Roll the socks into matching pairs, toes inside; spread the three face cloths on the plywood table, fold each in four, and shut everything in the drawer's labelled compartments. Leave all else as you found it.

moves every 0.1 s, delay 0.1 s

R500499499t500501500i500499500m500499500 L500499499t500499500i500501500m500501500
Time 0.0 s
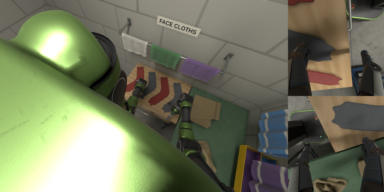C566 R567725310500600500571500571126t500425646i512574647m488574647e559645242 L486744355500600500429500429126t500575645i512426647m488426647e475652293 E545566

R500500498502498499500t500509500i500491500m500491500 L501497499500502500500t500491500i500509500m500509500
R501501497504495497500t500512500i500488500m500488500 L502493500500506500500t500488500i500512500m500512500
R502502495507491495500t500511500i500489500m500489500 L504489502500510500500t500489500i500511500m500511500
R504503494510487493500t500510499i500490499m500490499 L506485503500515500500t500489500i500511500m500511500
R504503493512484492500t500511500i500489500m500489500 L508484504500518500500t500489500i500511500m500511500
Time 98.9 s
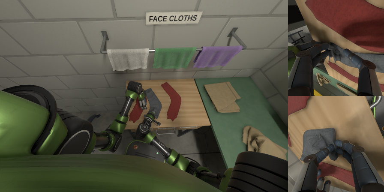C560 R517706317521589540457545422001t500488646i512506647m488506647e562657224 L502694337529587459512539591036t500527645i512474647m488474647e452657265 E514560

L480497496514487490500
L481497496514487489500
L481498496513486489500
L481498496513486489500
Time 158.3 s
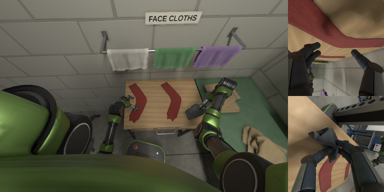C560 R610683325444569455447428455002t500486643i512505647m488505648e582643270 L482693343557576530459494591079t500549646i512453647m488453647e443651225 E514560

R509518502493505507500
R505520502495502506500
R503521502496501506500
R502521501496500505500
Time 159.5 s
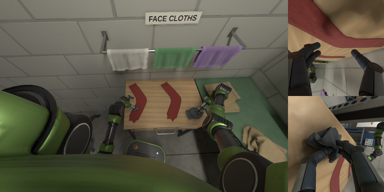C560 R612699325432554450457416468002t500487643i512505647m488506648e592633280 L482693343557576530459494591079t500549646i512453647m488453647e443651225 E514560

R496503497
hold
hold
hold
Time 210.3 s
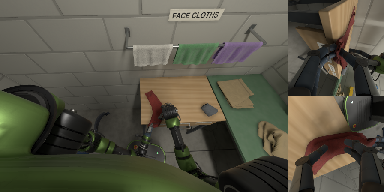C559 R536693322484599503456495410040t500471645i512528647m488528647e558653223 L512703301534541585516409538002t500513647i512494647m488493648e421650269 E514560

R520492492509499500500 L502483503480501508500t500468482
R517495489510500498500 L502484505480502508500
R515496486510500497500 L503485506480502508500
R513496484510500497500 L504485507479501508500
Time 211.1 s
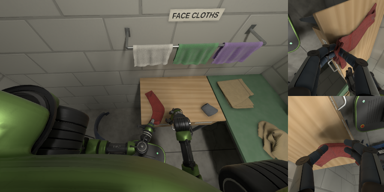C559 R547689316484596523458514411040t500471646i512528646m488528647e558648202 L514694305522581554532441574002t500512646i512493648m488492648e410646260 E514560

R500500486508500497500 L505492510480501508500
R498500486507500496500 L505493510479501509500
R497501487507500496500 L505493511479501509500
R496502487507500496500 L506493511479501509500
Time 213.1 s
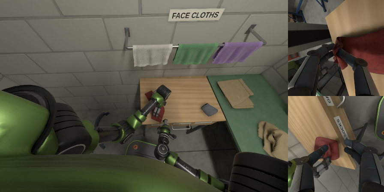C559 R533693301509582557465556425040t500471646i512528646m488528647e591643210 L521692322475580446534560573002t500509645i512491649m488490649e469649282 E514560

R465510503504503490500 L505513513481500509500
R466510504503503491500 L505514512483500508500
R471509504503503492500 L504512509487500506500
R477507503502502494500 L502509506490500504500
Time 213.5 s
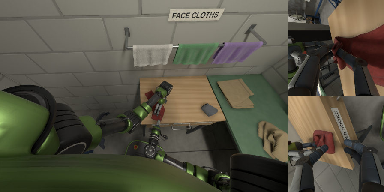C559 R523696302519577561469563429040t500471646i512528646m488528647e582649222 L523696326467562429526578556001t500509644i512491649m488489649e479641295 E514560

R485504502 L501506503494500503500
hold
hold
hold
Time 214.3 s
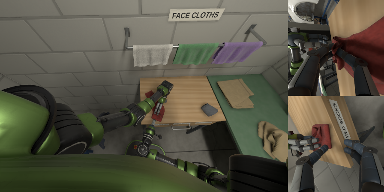C559 R516698304526574562472567431039t500472646i512528646m488528647e575651226 L525699328464551422521586547001t500508644i512490649m488489649e484636301 E514560

R510500517497502502500t500505500i500495500m500495500 L501499503
R511500518497502502500t500502500i500499500m500499500 L501500503
R511500518497502502500t500506498i500496499m500496499 L501500503
R509500517497502501500t500501500i500498500m500498500 L501500503
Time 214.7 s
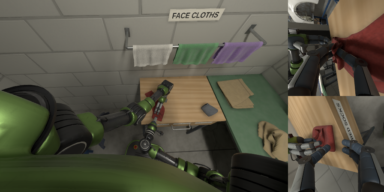C559 R519699309526577559469564430029t500477646i512523646m488523647e574651224 L525699329464551422521586547001t500508644i512490649m488489649e485635302 E514560

R508500515t500505498i500497499m500497499 L501499503
R506501513t500507498i500495499m500494499 L501499503
R505503510t500498501i500500501m500500501 L501499503
R503503508i500501501m500501501 L501499502
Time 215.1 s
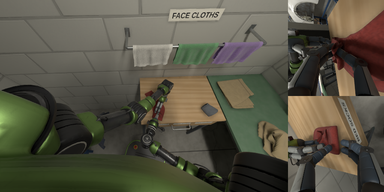C559 R522699315526579556467562429018t500483644i512519645m488519646e571651222 L526699331464551422521586547001t500508644i512490649m488489649e486634303 E514560

R502503505m500503501
hold
hold
hold
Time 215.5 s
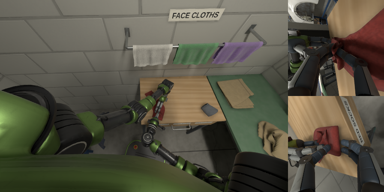C559 R523700316526579556467562429026t500478646i512521647m488521647e570652222 L526699331464551422521586547001t500508644i512490649m488489649e487633304 E514560

hold
hold
L499499499
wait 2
R500500501t500505500i500496500m500496500
R501500503t500506500i500495500m500495500
R502501505t500506500m500495500
R502502505t500506500i500495500m500495500
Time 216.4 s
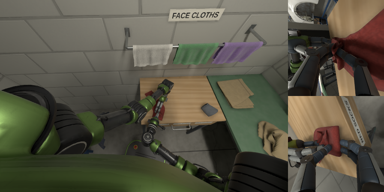C559 R523700317526579556467562429020t500481646i512518647m488519647e570652222 L526699331464551422521586547001t500508644i512490649m488489649e486633304 E514560

R502502504t500506500i500495500m500495500
R501502503t500506500i500495500m500495500
R501502503t500506500i500495500m500494500
Rt500506500i500495500m500494500
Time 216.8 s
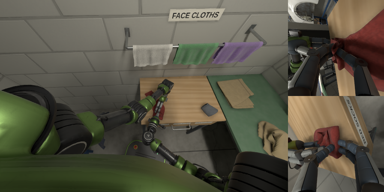C559 R524701319526579556467562429008t500488646i512513647m488513647e569652222 L526699331464551422521586547001t500508644i512490649m488489649e486633304 E514560

R500501502t500506500i500495500m500494500
R500501501t500506500i500494500m500494500
Rt500507499i500494499m500493499
Rt500503499i500493499m500492499
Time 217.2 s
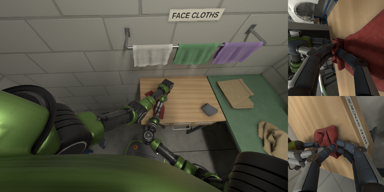C559 R524702320526579556467562429000t500492647i512510648m488509648e569652222 L526699331464551422521586547001t500508644i512490649m488489649e486633304 E514560

Rt500503498i500492498m500491498 L499499499
Rt500506497i500496498m500495498
Rt500517492i500489495m500488494
Rt500527486i500482491m500481490
Rt500532480i500476487m500476486
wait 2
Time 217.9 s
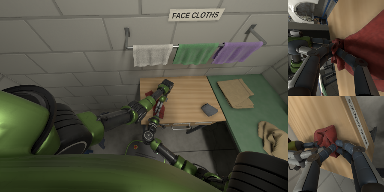C559 R524702320526578556467562429000t500493647i512507648m488507648e569652222 L526699331464551422521586547001t500508644i512490649m488489649e486633304 E514560

hold
Rt500530481
L499499499t500477487i500524487m500525487
L498498497t500491495i500510493m500511493
L498496496t500507500i500494497m500496497
L498496496t500514501i500489497m500490497
L498495497t500515502i500488498m500490498
L498495498t500512501m500491499
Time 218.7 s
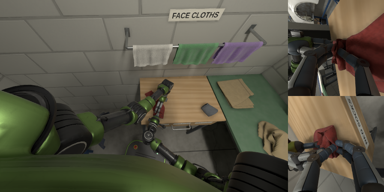C559 R524702320526578556467562429000t500494646i512507647m488506648e569652222 L525698331464551422521586547011t500514644i512486647m488486647e486634303 E514560

L499495498i500496500m500495500
L499495498t500501500i500500501m500495501
L500494501t500498500
L502494504t500497500m500495502
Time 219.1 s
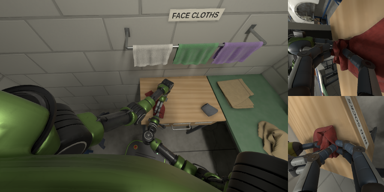C559 R524702320526578556467562429000t500494646i512507647m488506648e569652222 L525697330464551422521586547029t500525645i512478646m488481645e485635302 E514560

L504493510i500501500
L506493515m500498501
L506494515m500501500
L504496509m500502500
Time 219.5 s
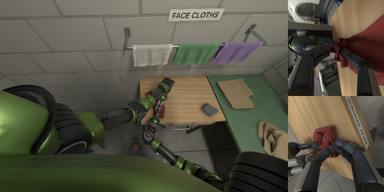C559 R525702320526578556467562429000t500494646i512507647m488506648e569652222 L526695332464551422521586547028t500523645i512479647m488477647e487632305 E514560

hold
Lm500502500
hold
hold
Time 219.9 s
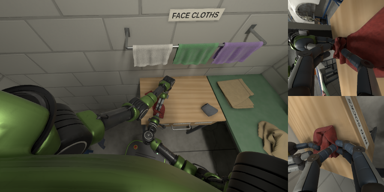C559 R524702319526578556467562429000t500494646i512507647m488506648e569652222 L528694335464551422521586547027t500522645i512479647m488478647e488630307 E514560

L499499501t500501500i500499500m500499500
L499494505503499498500t500504500i500496500m500496500
L498488511507497497500
L495482516512496495500
R499499499 L493479518515495493500
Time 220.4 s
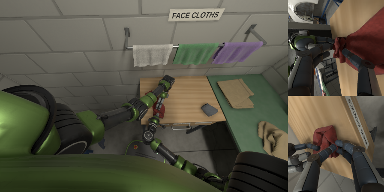C559 R524702320526579556467562429000t500494646i512507647m488506648e569652222 L528693337465553423522585548030t500524645i512477647m488477647e487631307 E514560

R500498500498499501500 L490481512516495491500
R500497500496499502500 L486484505516494489500
R500497500495500503500 L481488499515494488500
R500496500495500502500 L476490496515494487500
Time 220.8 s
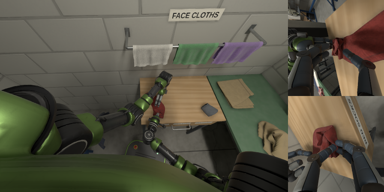C559 R525701320525579555467561428000t500494646i512507647m488506648e569652221 L526687342474568431526573563034t500526645i512475647m488475647e480638301 E514560

R500496500495500502500 L472492494515495486500
R499495501494500503500 L469493493515495486500
R500495501494500503500 L467494491515495486500
R500494501494500503500 L467495491515494486500
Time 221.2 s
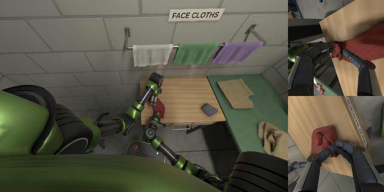C559 R525700320523583550466555424000t500494646i512507647m488506648e569652221 L518684342490582444531556577034t500526645i512475647m488475647e467647289 E514560

R500494501494500503500 L469496490516494487500
R501493501494500503500 L471497490516494487500
R501492502491499504500 L474498488516493489500
R501491502489499505500 L475499486517492491500
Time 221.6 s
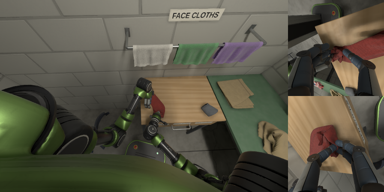C559 R525699320519588543463547420000t500494646i512507647m488506648e568652220 L507683339509592462533533588034t500526645i512475647m488475647e455653273 E514560

R501490504487498506500 L476500482517491492500
R502490504486498506500 L476500480518491493500
R502489505485498506500 L478500477518491493500
R502489506485499506500 L481499476518491493500
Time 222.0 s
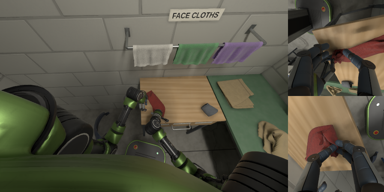C559 R525696321513594531462533414000t500494646i512507647m488506648e565652221 L499683334522596482526512596034t500526645i512475647m488475647e444654255 E514560

R503490507486499506500 L485499475518490493500
R503491507486499506500 L489500475518490493500
R503493508484498506500 L494501475518491495500
R503494509482497507500 L500501474517493497500
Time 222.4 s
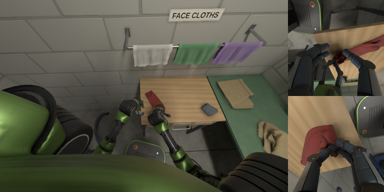C559 R526693323507598516462518409000t500494646i512507647m488506648e559653226 L494683328529596502516493598034t500526645i512475647m488475647e432649234 E514560

R503495511481497507500i500478488 L504503473517494499500
R504495513480497507500 L507504473516494499500
R504495514480497507500 L510506474517494500500
R504496514480497508500 L512506476517494499500
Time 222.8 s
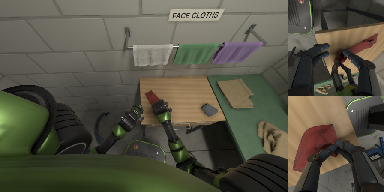C559 R527691327498600493464493407000t500494646i512507647m488506648e554654237 L494684319531592526506471596034t500526645i512475647m488475647e414641229 E514560

R504498514480496508500 L514506480517495499500
R505499513480496507500 L515505482517495499500
R505500513480497507500 L517505485515497501500
R504502513480497506500 L519506486513499502500
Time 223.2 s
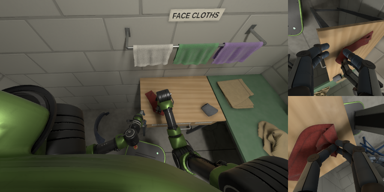C559 R528691331490595469470468410000t500495646i512507647m488506648e550652251 L498687312529585544501454589034t500526645i512475647m488475647e401640246 E514560

R504504513480497506500 L522507487512501504500
R503506512480496506500 L524508488511501505500
R503507511480496506500 L526509491511502505500
R503508510480496506500 L526509493510502505500
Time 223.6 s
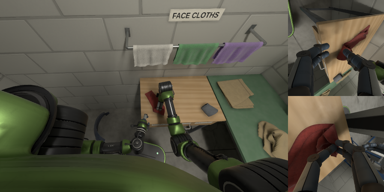C559 R529692334485584448476446420000t500495646i512507647m488506648e549648266 L505689308526578557502441581034t500526645i512475647m488475647e405644259 E514560

R503509508480497506500 L526510496509502506500
R503510507480497506500 L525511499507503507500
R502511506481497505500 L523512502506503508500
R502512505483496504500 L521512503504503508500
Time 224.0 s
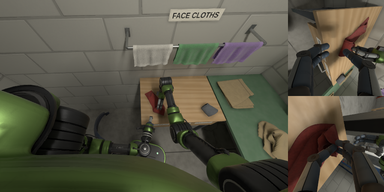C559 R530694337483570431483429432000t500495646i512507647m488506648e548641280 L512692307522574564507433574034t500526645i512475647m488475647e415648262 E514560

R501511503487497503500 L517510503503503507500
R501508501490498502500 L513507503502502505500
R500505500 L508504502502502503500
R500502499497499501500
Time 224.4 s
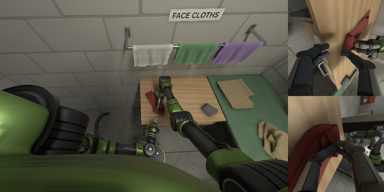C559 R530698338483553417489415448000t500495646i512507647m488506648e548633292 L519696308518572567516431570034t500526645i512475647m488475647e422650261 E514560

hold
hold
hold
hold
R500499500 L503500504499500501500t500498499i500502499m500502499
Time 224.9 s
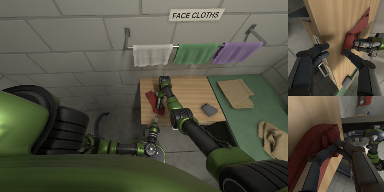C559 R530699339483551415490414450000t500495646i512507647m488506648e548631294 L520696309518572567518430569034t500526645i512475647m488475647e423651261 E514560

R501499502 L506500510498500501500t500495499i500505499m500505499
R501499504 L509500517497500501500t500499500i500502500m500502500
R502499505 L511500521496500501500t500496499i500504499m500504499
R501500505 L512500523496501501500t500501501i500499501m500498501
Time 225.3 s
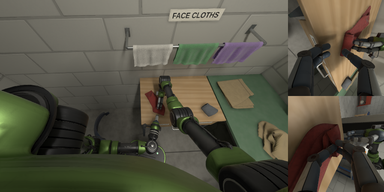C559 R530699340483551415490414450000t500495646i512507647m488506648e548630296 L522697313517574566518432571028t500524645i512478646m488478646e425651260 E514560

R501500505 L511500523496501501500m500498500
R501500505 L510500522495501501500
R501499505 L509501521495501502500i500499500m500499500
R501499504 L507502519495501502500
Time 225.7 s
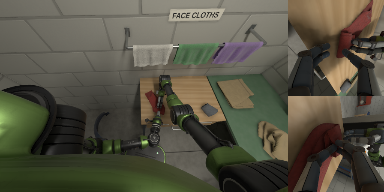C559 R530699342483551415490414450000t500495646i512507647m488506648e547628298 L526697320516577561520437575030t500524646i512477647m488477646e429652257 E514560

R501499504501500500500 L507502517496500502500
R501499504 L505503516496500501500
R501499503 L505503515496500501500
R501499502501499499500 L504504513496500501500
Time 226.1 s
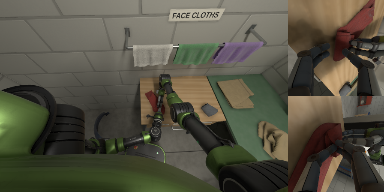C559 R531699343483551416490414450000t500495646i512507647m488506648e547625300 L528698326515581557522441578031t500524646i512477647m488476647e433653256 E514560

R500499502 L503504511496500501500
R500499501 L502503508
L501502505498500500500
hold
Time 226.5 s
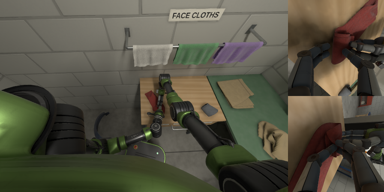C559 R531699344484552416490414449000t500495646i512507647m488506648e547624302 L529700330514583553522445580031t500524646i512477647m488476647e437653256 E514560

L500501501499500500500
hold
Lt500501500
hold
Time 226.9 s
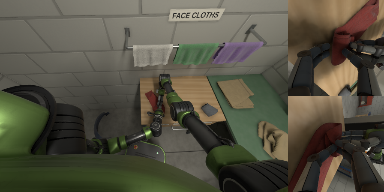C559 R531699344484552416490415449000t500495646i512507647m488506648e547624302 L529700331514584552522446581030t500524645i512477647m488476647e437653256 E514560

hold
L500499499
hold
Lt500501500
hold
hold
Lt500501500
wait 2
L500501500496500501500t500499500i500502500m500502500
L501502500493500502500t500496500i500505500m500505500
L502502502491500503500
L502502503491500503500t500496500i500505500m500505500
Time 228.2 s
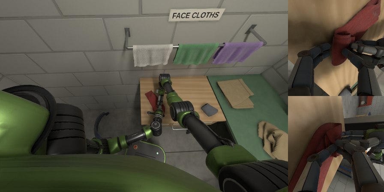C559 R531699344484552416490415449000t500495646i512507647m488506648e547624302 L529700331514586550523449583028t500523645i512478647m488478647e438653256 E514560

L502502503t500496500i500505500m500505500
L501502503t500496500i500505500m500505500
L501502502501500500500t500496501i500505500m500505500
L501502502503501499500t500496501i500505500m500505500
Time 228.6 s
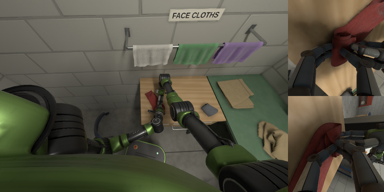C559 R531699344484552416490415449000t500495646i512507647m488506648e547624302 L529701332511590543524456586019t500519645i512483647m488483647e440653257 E514560

L501502502505501498500t500496500i500506500m500505500
L500502502505500498500t500495500i500506500m500506500
L500502501504500499500t500494500i500506500m500506500
Li500507499m500506499
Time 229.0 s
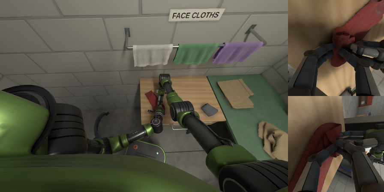C559 R531699344484552416490415449000t500495646i512507647m488506648e547624302 L530701333513588547524452584009t500514646i512489647m488488647e440653257 E514560

Lt500499500i500507499m500507499
Li500508499m500507499
Li500508499m500507499
Lt500498499i500508499m500508499
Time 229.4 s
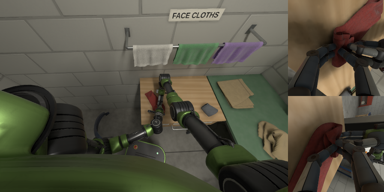C559 R531699344484552416490415449000t500495646i512507647m488506648e547624302 L530701333513586548524450583005t500514647i512492648m488491648e440653257 E514560

Lt500492497i500507497m500506497
Lt500482492i500515492m500514493
Lt500472485i500522487m500520488
Lt500470483i500524486m500523487
Lt500471484
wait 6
R500498497t500528482
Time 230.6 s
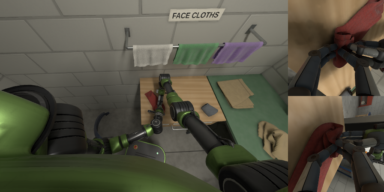C559 R531699344484552416490415449000t500495646i512507647m488506648e547624302 L530702333513587548524450583001t500513645i512495648m488494647e440653257 E514560

R500498495t500521487i500484491m500482490
R500497494t500504495i500498497m500497496
R499496495t500488499i500510499m500510498
R499495496t500485500i500513500m500513499
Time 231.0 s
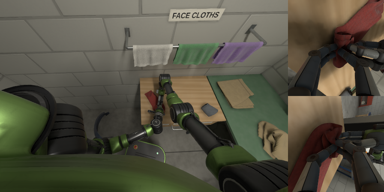C559 R531698344484552416490415449000t500495645i512507646m488506647e547626300 L530702333513587548524450583001t500513645i512495648m488494647e440653257 E514560

R499495497t500484501i500515501m500514500
R499494497t500489501i500516503m500508501
R500494497501501500500t500497501i500516504m500502501
R501493500502502500500i500517504
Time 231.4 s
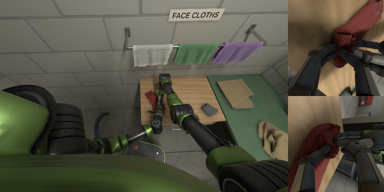C559 R531697343484552416490415449020t500478645i512511643m488520646e547627299 L530701333514586549523449583001t500512645i512495648m488494647e439653257 E514560

R503492504503503499500t500502500i500519504
R504491509504504499500i500519504
R505491512505504499500i500517504
R504493510
